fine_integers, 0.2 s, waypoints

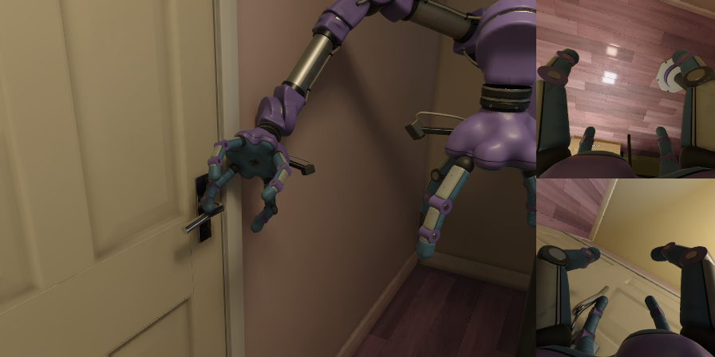R 816 -460 1064, 84 33 -42, 51 -24 83, 121, tips 0 -70 179, 70 0 178, 0 71 179, -68 3 178. L 747 -35 1102, 0 0 -100, -40 -92 0, 195, tips 0 110 179, 110 0 179, 0 -110 179, -110 0 179. Camera 1430 135 1404, -72 -61 -33, -64 77 0
81560,-46026,106387,17015,16236,13898,12147,0,-7038,17873,7003,-1,17841,0,7069,17889,-6790,300,17849,74721,-3451,110196,-30734,6465,-19,19540,0,10979,17881,10987,-1,17877,-2,-10986,17877,-10987,3,17877

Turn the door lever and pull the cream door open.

81484,-45791,104341,16692,16897,13452,12151,0,-6983,17870,7041,0,17844,0,7040,17844,-7090,-100,17849,74767,-3444,110161,-30742,6463,-6,19540,0,10979,17881,10987,-2,17877,-3,-10987,17877,-10987,3,17877
